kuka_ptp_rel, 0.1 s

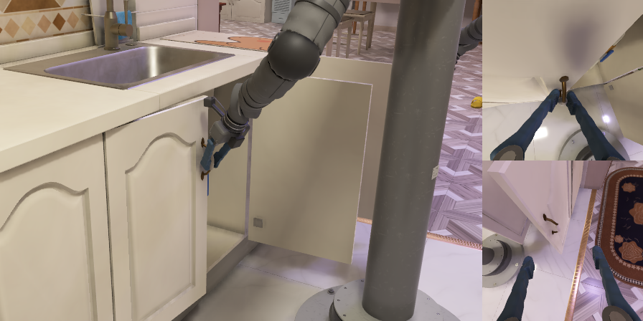R joints -22 49 20 53 122 -75 -78, 283 -667 624, 45 34 -82, 60 -80 0, 124. L joints 0 42 -43 93 17 -44 60, 442 301 557, 55 -6 -83, -10 -100 1, 15. Camera -572 1369 1124, 60 -71 -36, -76 -65 3

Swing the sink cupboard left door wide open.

L: PTP_REL {A1 -3.92, A2 1.22, A3 1.04, A4 2.07, A5 -3.85, A6 1.54, A7 2.03}
L: GRIP(0.0)
